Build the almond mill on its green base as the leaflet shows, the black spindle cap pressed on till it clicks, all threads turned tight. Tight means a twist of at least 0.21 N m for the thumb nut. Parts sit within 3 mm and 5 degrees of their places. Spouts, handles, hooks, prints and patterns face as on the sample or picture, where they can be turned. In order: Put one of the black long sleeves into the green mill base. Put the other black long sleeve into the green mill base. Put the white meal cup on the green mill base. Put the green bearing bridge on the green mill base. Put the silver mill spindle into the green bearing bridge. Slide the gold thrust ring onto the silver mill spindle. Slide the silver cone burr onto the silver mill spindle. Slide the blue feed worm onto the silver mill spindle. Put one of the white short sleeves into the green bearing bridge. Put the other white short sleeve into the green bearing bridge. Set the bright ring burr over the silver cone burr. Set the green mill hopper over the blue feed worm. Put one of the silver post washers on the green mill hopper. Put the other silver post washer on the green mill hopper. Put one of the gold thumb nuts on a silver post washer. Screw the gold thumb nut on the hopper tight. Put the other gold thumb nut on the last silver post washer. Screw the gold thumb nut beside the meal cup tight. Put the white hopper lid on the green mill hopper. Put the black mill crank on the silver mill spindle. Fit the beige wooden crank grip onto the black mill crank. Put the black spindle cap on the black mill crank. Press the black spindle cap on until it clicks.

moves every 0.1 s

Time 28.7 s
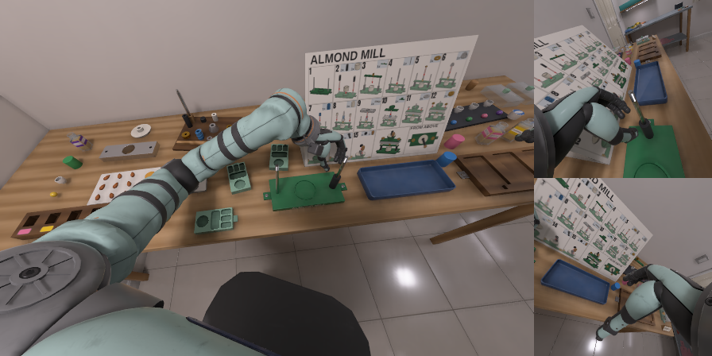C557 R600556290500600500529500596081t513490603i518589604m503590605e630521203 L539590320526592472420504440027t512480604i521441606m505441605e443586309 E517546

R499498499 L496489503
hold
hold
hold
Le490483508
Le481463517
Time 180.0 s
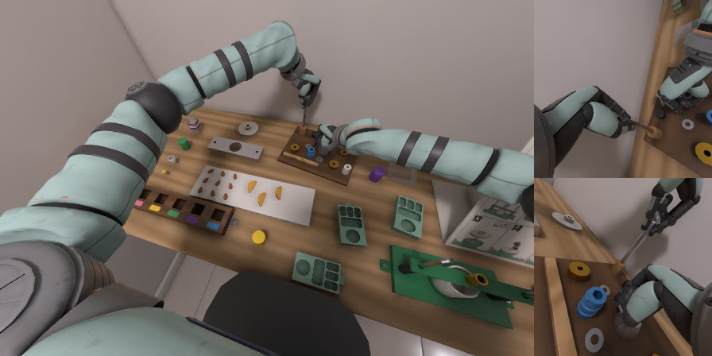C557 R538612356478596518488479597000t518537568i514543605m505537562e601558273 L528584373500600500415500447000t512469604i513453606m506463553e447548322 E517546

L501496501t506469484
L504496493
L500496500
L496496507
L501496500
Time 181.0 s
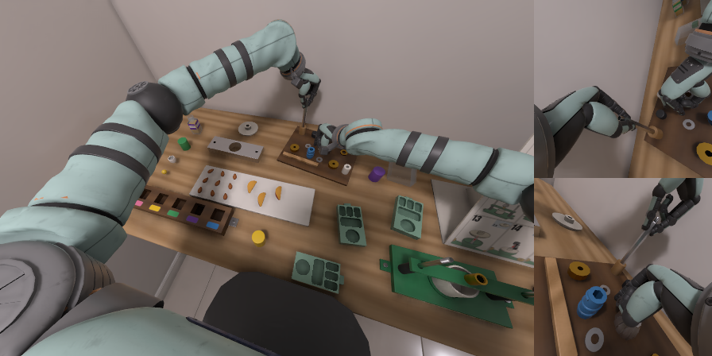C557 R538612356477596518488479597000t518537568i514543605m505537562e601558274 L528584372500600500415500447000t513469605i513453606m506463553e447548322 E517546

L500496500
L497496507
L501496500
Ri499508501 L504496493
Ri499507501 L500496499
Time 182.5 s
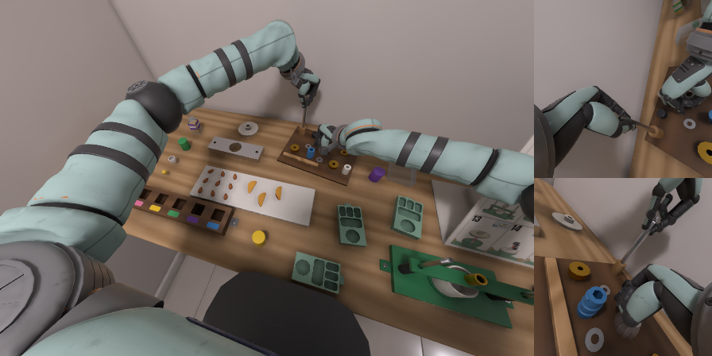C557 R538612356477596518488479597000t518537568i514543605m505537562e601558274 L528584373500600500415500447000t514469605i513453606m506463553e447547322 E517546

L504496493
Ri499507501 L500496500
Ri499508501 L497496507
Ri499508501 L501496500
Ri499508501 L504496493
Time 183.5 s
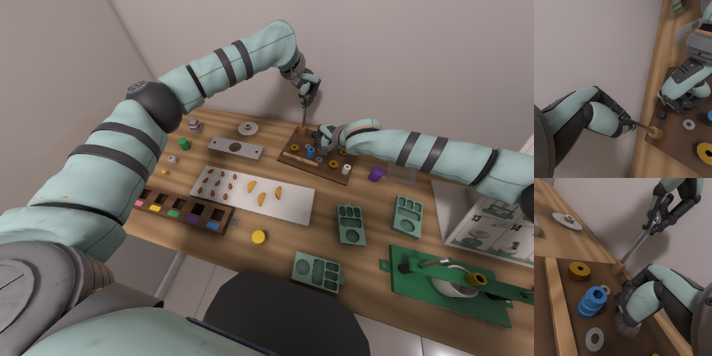C557 R538612356477596518488479597000t518537568i514543605m505537562e601558274 L528584373500600500415500447000t514469605i513453606m506463553e447548322 E517546

Ri499507501
Ri499507501
Ri499507501
Ri499507501
Ri499507501 Lt503469483
Ri499507501
Ri499507501
Ri498507501
L498496503
L497496504
L502497498
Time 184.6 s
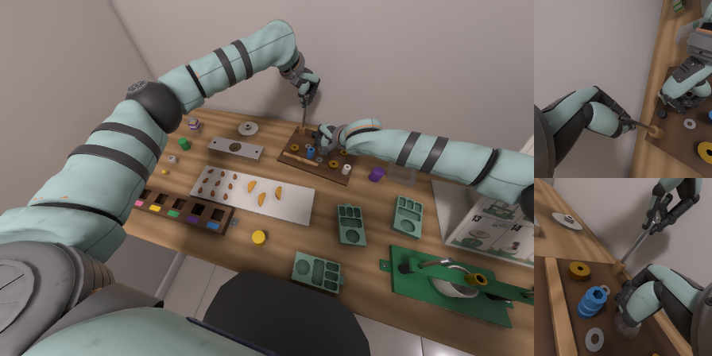C557 R538612356477596518488479597000t518537568i514543605m505537562e601558274 L528584374500600500415500447000t514469605i513453606m506463553e447548322 E517546

L505496493
Ri499507501 L500496499
Ri499507501 L497496506
Ri499507501 L501496500
Ri499507501 L504496493
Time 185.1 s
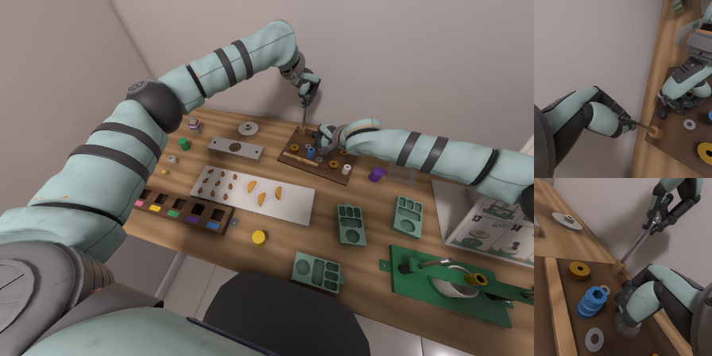C557 R538612356477596518488479597000t518537568i514543605m505537562e601558274 L528584373500600500415500447000t513469605i513453606m506463553e447548322 E517546

Ri498507501 L500496500
L497496507
L501496500
L504496493
L500496500
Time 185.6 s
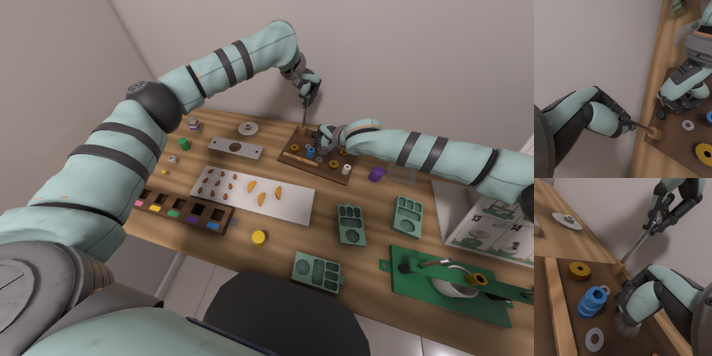C557 R538612356477596518488479597000t518537568i514543605m505537562e601558274 L529584372500600500415500447000t513469604i513453606m506463553e447548322 E517546

L497496507
L501496500
L504496493
Ri499507501 L500496499
Ri499507501 L496496507
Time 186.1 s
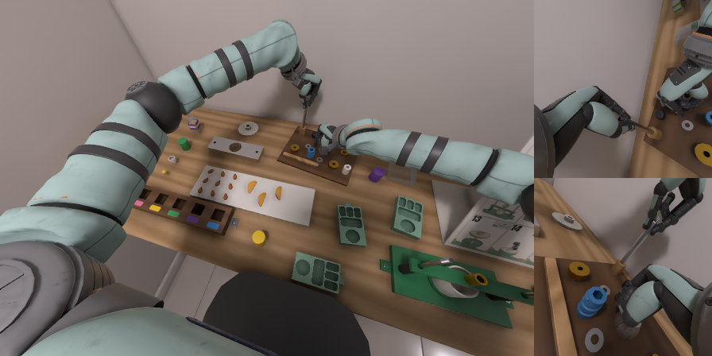C557 R538612356478596518488479597000t518537568i514543605m505537562e601558273 L529584372500600500415500447000t513469604i513453606m506463553e447548322 E517546

Ri499507501 L500496501
Ri499507501 L505496493
Ri498507501 L501496499
L496496507
L500496501
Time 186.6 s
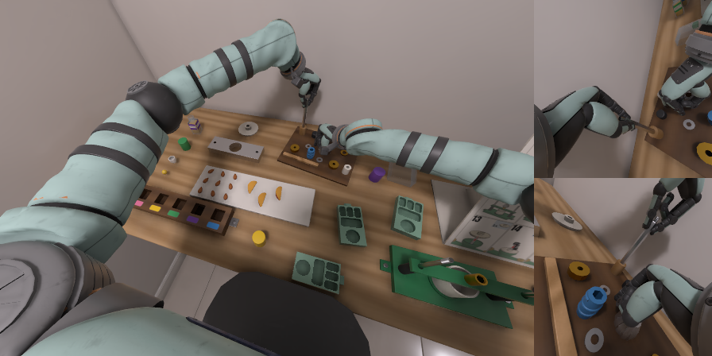C557 R538612356477596518488479597000t518537568i514543605m505537562e601558274 L528584373500600500415500447000t513469604i513453606m506463553e448548322 E517546

L504496493
Ri499507501 L500496499
Ri499507501 L497496507
Ri499507501 L501496501
Ri499507501 L504496493
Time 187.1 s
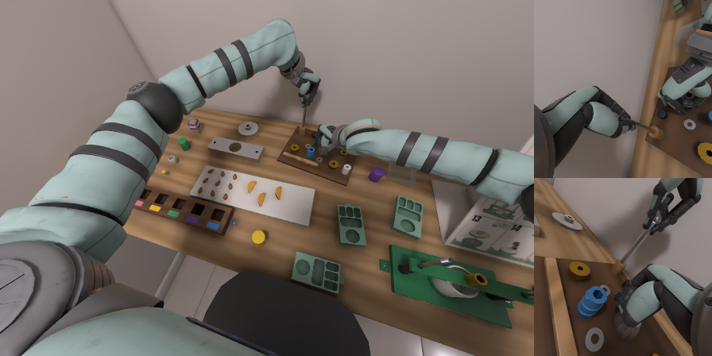C557 R538612356477596518488479597000t518537568i514543605m505537562e601558274 L528584373500600500415500447000t513469604i513453606m506463553e447548322 E517546

Ri498507501 L500496499
L496496507
L501496501
L505496493
Ri499507501 L500496499
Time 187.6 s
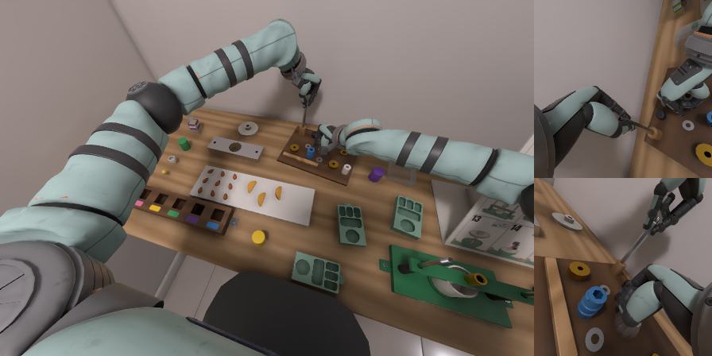C557 R538612356477596518488479597000t518537568i514543605m505537562e601558274 L529584372500600500415500447000t512469604i513453606m506463553e447548322 E517546

Ri499507501 L496496507
Ri499507501 L500496501e502495501
Ri499507501 L504496493
Ri498507501 L500496499
Ri498507501 L497496507
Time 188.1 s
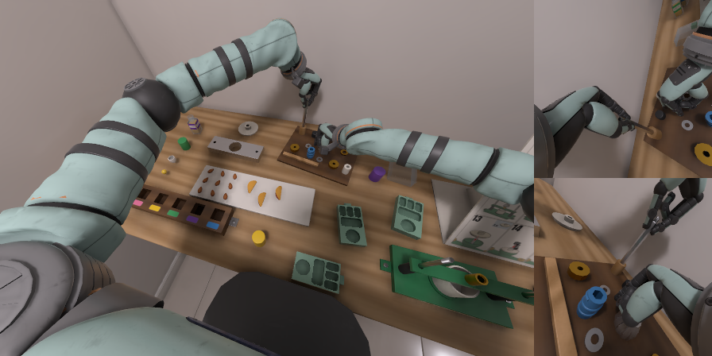C557 R538612356478596518488479597000t518537568i514543605m505537562e601558273 L528584372500600500415500447000t513469604i513453606m506463553e447547322 E517546

L501496501
L504496494
Ri499507501 L500496500
Ri499507501 L496496507
Ri499507501 L500496500
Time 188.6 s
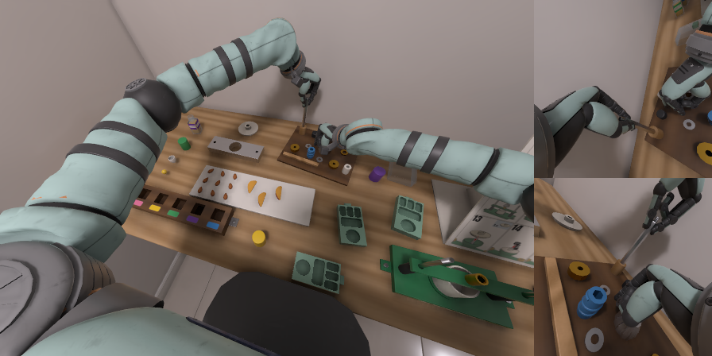C557 R538612356477596518488479597000t518537568i514543605m505537562e601558274 L528583373500600500415500447000t513469604i513453606m506463553e447547322 E517546

Ri499507501 L504496493
Ri498507501 L500495500
Ri498507501 L497495507
L501496500
L504496493
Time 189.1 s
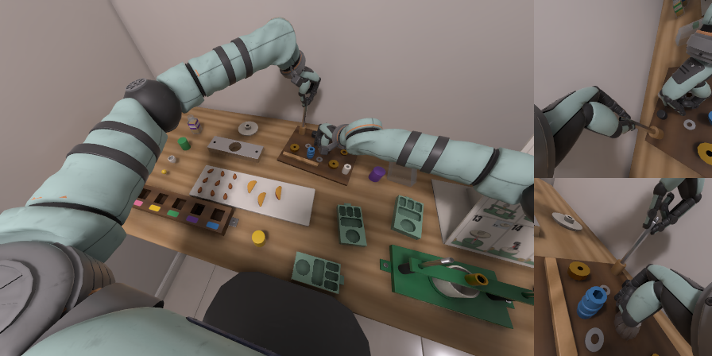C557 R538612356477596518488479597000t518537568i514543605m505537562e601558274 L528583373500600500415500447000t513469604i513453606m506463553e447547322 E517546

Ri499507501 L500496500
Ri499507501 L496495507
Ri499507501 L500496500
Ri499507501 L504496493
Ri498507501 L500496500
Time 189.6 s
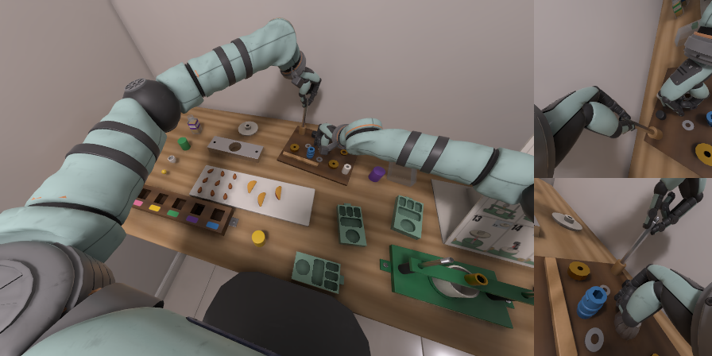C557 R538612356477596518488479597000t518537568i514543605m505537562e601558274 L529583372500600500415500447000t512469604i513453606m506463553e447547322 E517546

Ri498507501 L497496507
L501496500
L504496493
Ri499507501 L500496500
Ri499507501 L497495507
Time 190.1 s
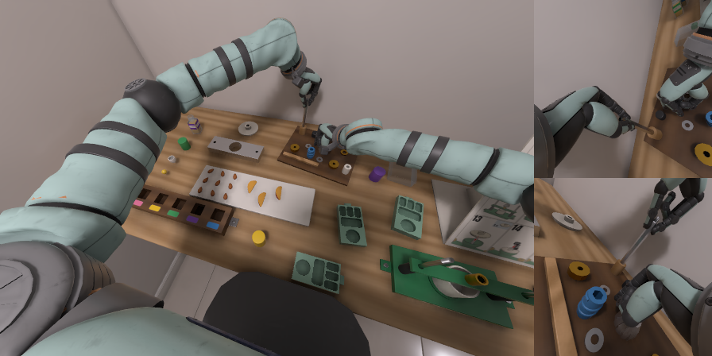C557 R538612356478596518488479597000t518537568i514543605m505537562e601558273 L529583372500600500415500447000t513469604i513453606m506463553e447547322 E517546

Ri499507501 L501496500
Ri499507501 L504496493
Ri498507501 L500496500
Ri498507501 L496496507
L500496500
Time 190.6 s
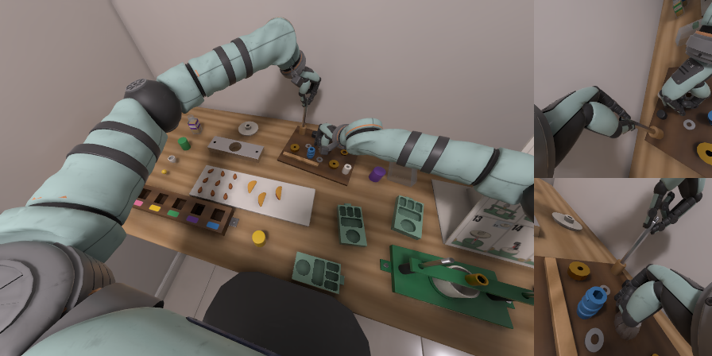C557 R538612356477596518488479597000t518537568i514543605m505537562e601558273 L528583373500600500415500447000t513469604i513453606m506463553e447547322 E517546

L504496493
Ri499507501 L500496500
Ri499507501 L496495508
Ri499507501 L499496504
Ri499507501 L502496498
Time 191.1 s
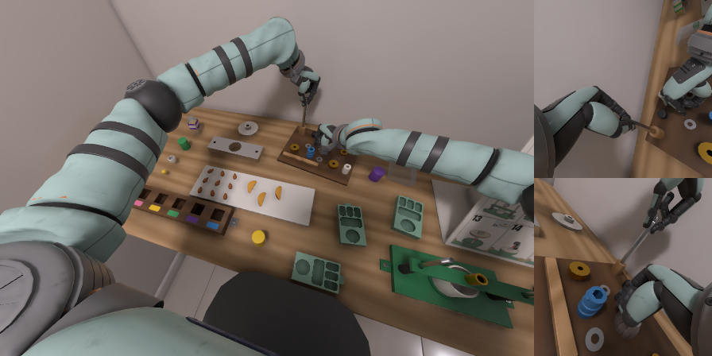C557 R538612356477596518488479597000t518537568i514543605m505537562e601558274 L528583373500600500415500447000t513469605i513453606m506463553e447547322 E517546

Ri498506501 L501496497
hold
hold
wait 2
L500499500
L500501500t504476489i505524488
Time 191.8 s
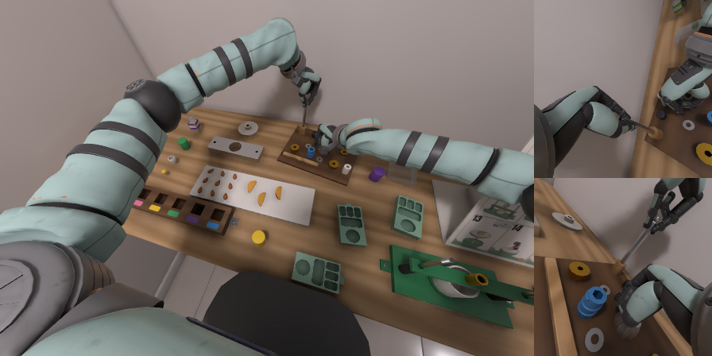C557 R538612356477596518488479597000t518537568i514543605m505537562e601558274 L528583373500600500415500447000t513469604i513453606m506463553e447547322 E517546

L500501500t501491497i501509497
Ri499506501 Lt500501500i500499500
Ri499506501 L501501501t500501500i500499500
Ri499506500 Lt500502500i500498500
Ri499506500 Lt500502500i500498500
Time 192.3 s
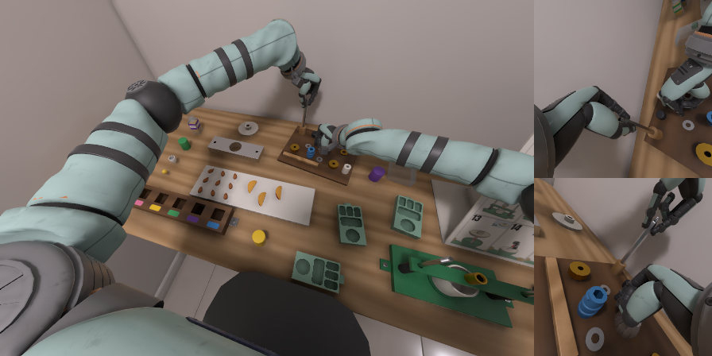C557 R538612356477596518488479597000t518537568i514543605m505537562e601558274 L529584373500600500415500447003t513472605i513451606m506463553e448547322 E517546

Ri499506500 Lt500505499i499495499m500500501
Ri499505500 Li499495499m500501504
Ri499505500 Lt500503500
Ri499505500 Li500498500m500501506
Ri499505500
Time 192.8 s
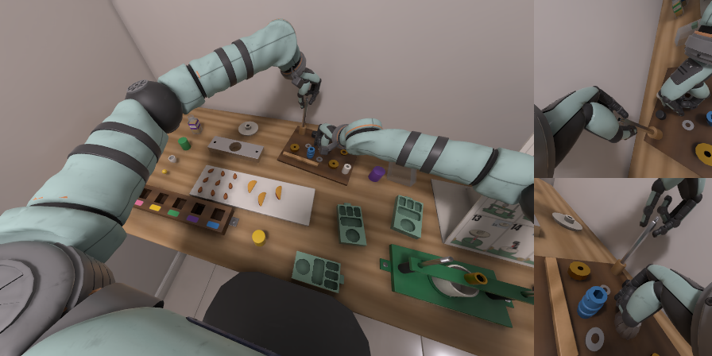C557 R538612356477596518488479597000t518537568i514543605m505537562e601558274 L529584373500600500415500447009t512476605i513446605m506464558e448547322 E517546

Ri499505500 Lm500500504
Ri499505500
Ri499505500 Lm500500502
Ri499505500
Ri499505500 L500501501t500499500
Ri499505500 L500504501t500495499i500504499
Ri499504500 L500507501t500499500i500501500
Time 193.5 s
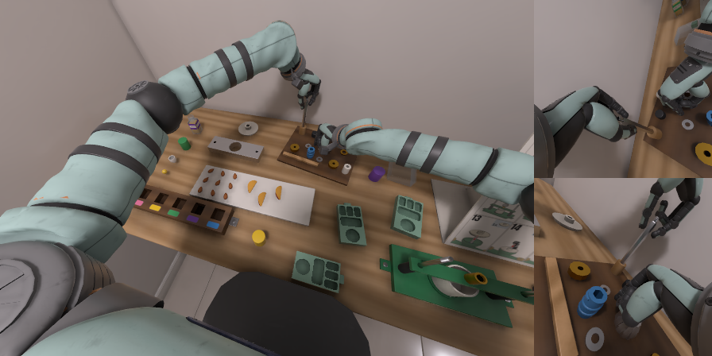C557 R538612356477596518488479597000t518537568i514543605m505537562e601558274 L529585373500600500415500447006t513474604i513447605m506464562e448548322 E517546

Ri499504500 L500509501
Ri499504500 L500510501t500501500m499499501
Ri499504500 L500506501
hold
Lm500500501
hold
Lm500500502
L501501501
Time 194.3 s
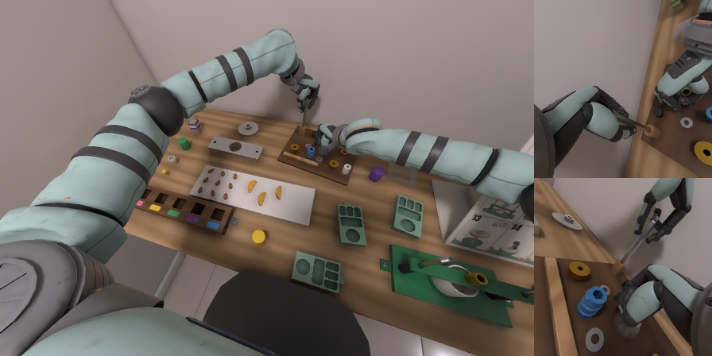C557 R538612356477596518488479597000t518537568i514543605m505537562e601558274 L528588373500600500415500447007t513475604i513446605m505463562e447550322 E517546

Lt500498500i500502500m500500501
L501501500t500496500i500504500
Ri499504500 Lt500496500
Ri499504500 Lt500496500i500505500
Ri499504500 Lt500501500i500505500
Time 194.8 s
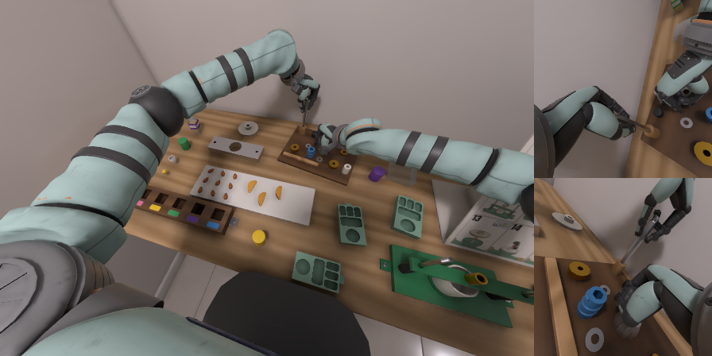C557 R538612356478596518488479597000t518537568i514543605m505537562e601558274 L529588373500600500415500447003t513472605i513450605m505463563e448550322 E517546

Ri499504500 Li500505500
Ri499504500
Ri499504500 Lt501487496i502511495m500500498
Ri499504500 Lt503475491i505522489m500500497
Ri499504500 Lt504468484i506529482
Ri499505500 Lt504469485i506527483m500500497
Ri499505500 Li506528483
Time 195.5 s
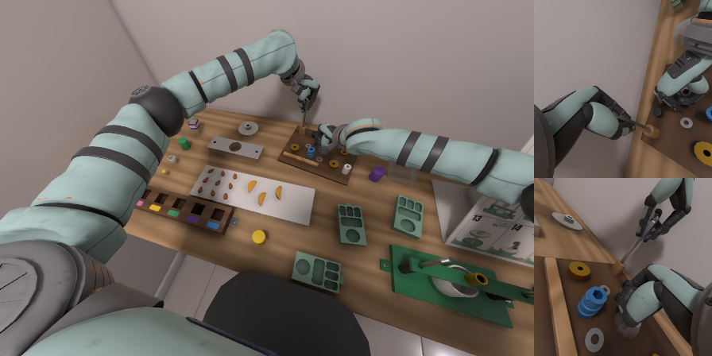C557 R538612356477596518488479597000t518537568i514543605m505537562e601558274 L528588373500600500415500447000t513471604i514455605m505462560e448550322 E517546

Ri499505500 Lm500500497
Ri499505500
Ri499505500
Ri499505500 Lm500500498
Ri499505500
Ri499505500
Ri499504500 L501498501m500500498
Ri499504500 L501496501
Ri499504500 L501495500
Ri499505500 L500494500t504469484m500500498
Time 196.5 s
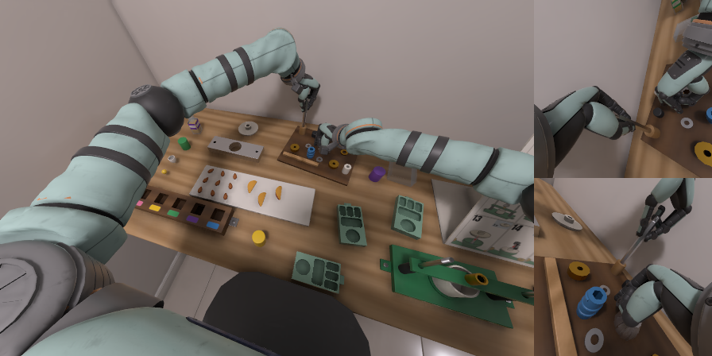C557 R538612356477596518488479597000t518537568i514542605m505537562e601558274 L529588373500600499415499447000t513471604i514455605m505462555e448549322 E517546

Ri499505500
hold
Ri499506501
Ri499506501
Ri499506501 L501495500
Ri499506501
Ri499506501
Ri499506501
Ri499506501
Ri499506501 L498496503
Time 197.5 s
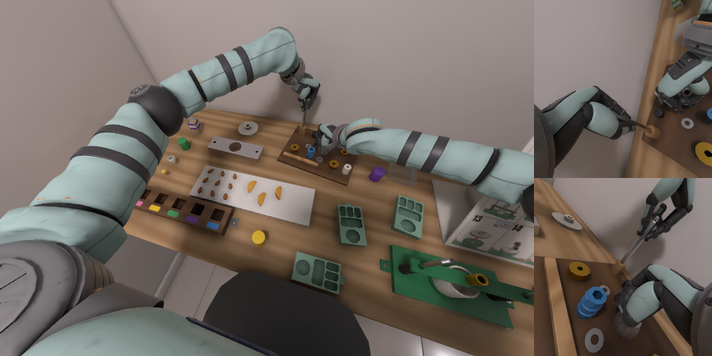C557 R538612356478596518488479597000t518537568i514542605m505537562e601557273 L528587373500600500415500447000t513471604i514455605m505462554e447549322 E517546

Ri499506501 L497496504
Ri499506501 L501496498
Ri499506501 L504496492
Ri499506501 L501496499
Ri499506501 L497496506500500500500
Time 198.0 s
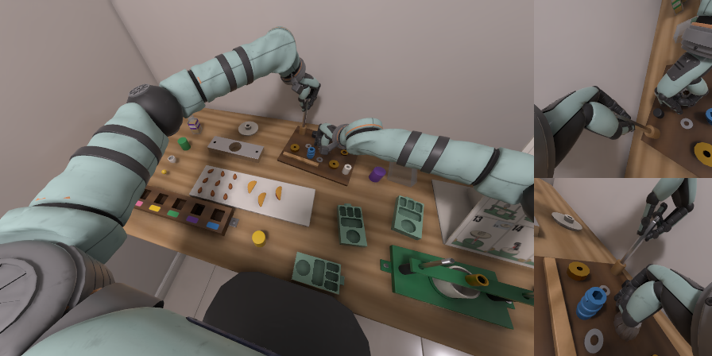C557 R538612356478596518488479597000t518537568i514542605m505537562e602557273 L529587372500600500415500447000t513470604i514454605m505462554e447549321 E517546

Ri499507501 L501496499
Ri499507501 L504496493
Ri499506501 L500496499
R500516498i499507501 L497496506
Ri499507501 L501496500
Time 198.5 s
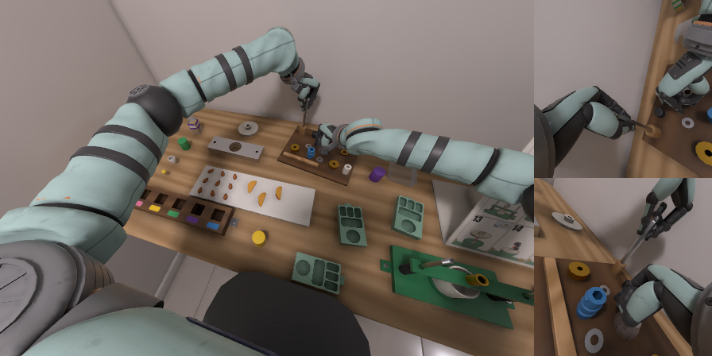C557 R538612356477596518488479597000t518537568i514542605m505537562e601558273 L528587373500600500415500447000t513470604i514454605m505462554e447549322 E517546

Ri499507501 L505496493e500495500
Ri499506501 L501496499
Ri499507501 L497497506
Ri499507501 L500497501500500500500
Ri499507501 L504497493
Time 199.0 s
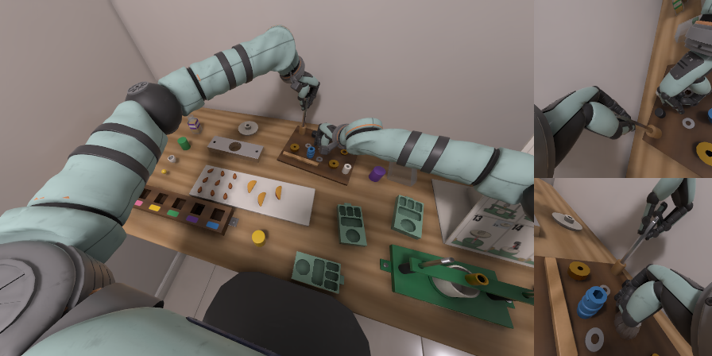C557 R538612356477596518488479597000t518537568i514543605m505537562e601558274 L528586373500600500415500447000t513470604i514454605m505462554e447548322 E517546

Ri499506501 L500497499
Ri499507501 L497497506
Ri499507501 L501497501
Ri499507501 L505497494
Ri499506501 L500497499
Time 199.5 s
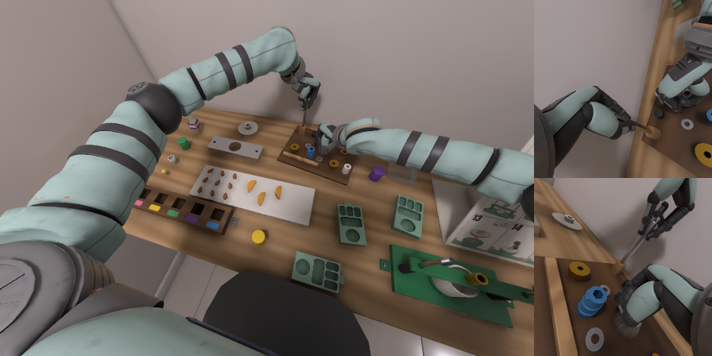C557 R538612356477596518488479597000t518537568i514543605m505537562e601558274 L529586372500600500415500447000t512470604i514454605m505462553e447548322 E517546

Ri499507501 L497497506
Ri498507501 L500497501
R500515499 L504497493
L501497499
L497497506
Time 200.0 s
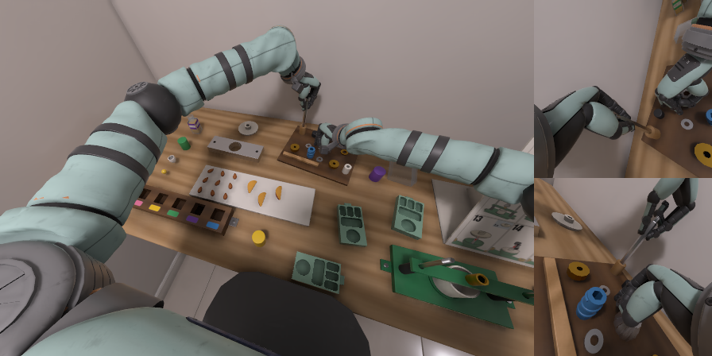C557 R538611356478596518488479597000t518537568i514542605m505537562e601557273 L529586372500600500415500447000t512470604i514454605m505462553e447548322 E517546

Ri498508501 L500497500
Ri498508501 L504497494
Ri498507501 L501497500
L497497506
Ri498508501 L500497500
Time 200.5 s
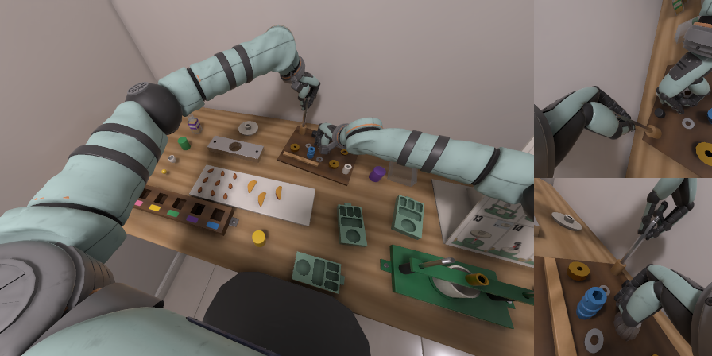C557 R538611356478596518488479597000t518537568i514542605m505537562e601557274 L528586373500600500415500447000t513470604i514454605m505462553e447548322 E517546

Ri498508501 L504497493
Ri498508501 L501497500
Ri498508501 L497497506
L500496500
Ri498508501 L504497494
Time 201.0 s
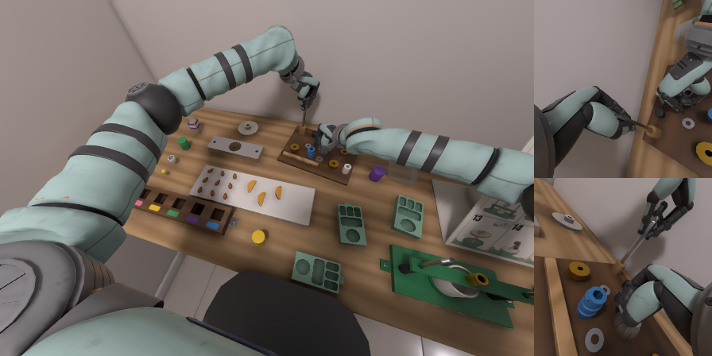C557 R538611356477596518488479597000t518537568i514543605m505537562e601557274 L528586373500600500415500447000t513470604i514454605m505462554e447549322 E517546

L501497500
Ri498508501 L497496506
Ri498509501 L500496500
Ri498508501 L504497493
Ri498508501 L501497500
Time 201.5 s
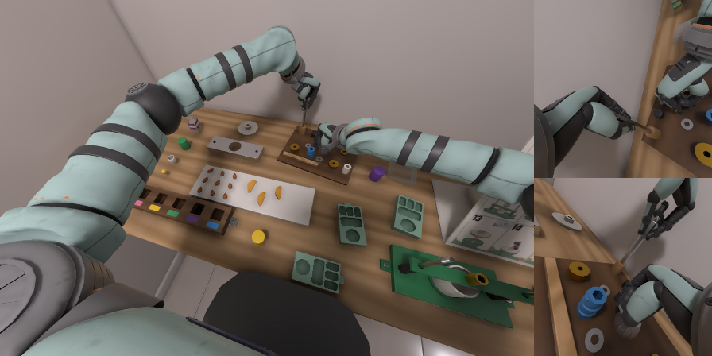C557 R538611356477596518488479597000t518537568i514542605m505537562e601557274 L528586372500600500415500447000t512470604i514454605m505462553e447548322 E517546

Ri498509501 L497496506
Ri498509501 L500496500
Ri498509501 L504497494
Ri498508501 L501496500
Ri498509501 L497496506
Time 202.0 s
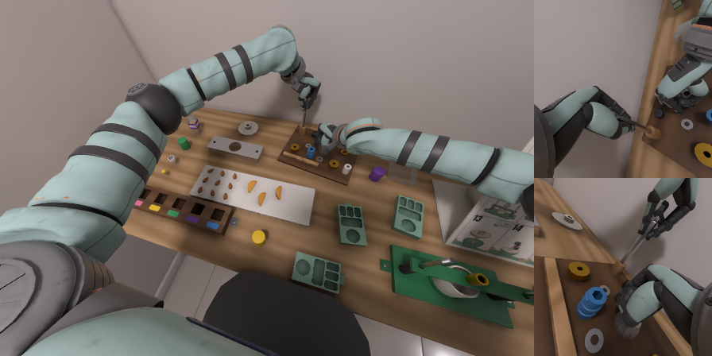C557 R538611356478596518488479597000t518537568i514542605m505537562e601557273 L529586372500600500415500447000t513470604i514454605m505462554e447549322 E517546

Ri498509501 L500496500
Ri498509501 L504496493
Ri498509501 L501496500
Ri498509501 L497497506
Ri498509501 L500497500i506527484m500500499
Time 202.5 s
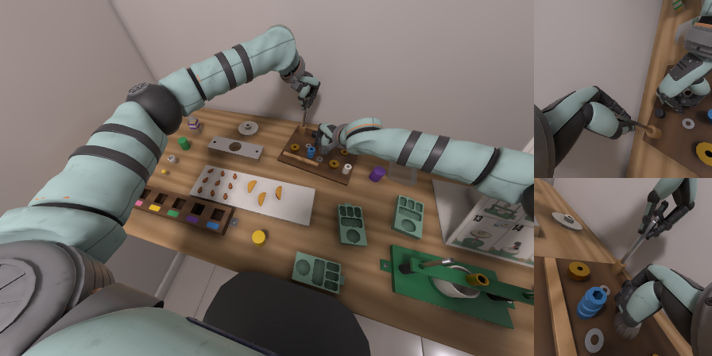C557 R538611356478596518488479597000t518537568i514543605m505537562e601557274 L528586373500600500415500447000t513470604i514454605m505462554e447549322 E517546

Ri498509501 L504497494
Ri498509501 L501496500
Ri498509501 L497496506
Ri498509501 L500496500
Ri498509501 L504496494e501495500
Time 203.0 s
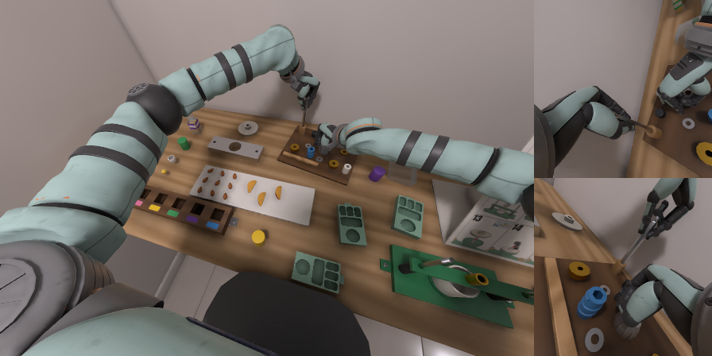C557 R538611356477596518488479597000t518537568i514543605m505537562e601557274 L528586373500600500415500447000t513470604i514454605m505462553e447549322 E517546

Ri498509501 L500496500
Ri498509501 L497496506
L501496501
Ri498509501 L504497494
Ri498509501 L500496499
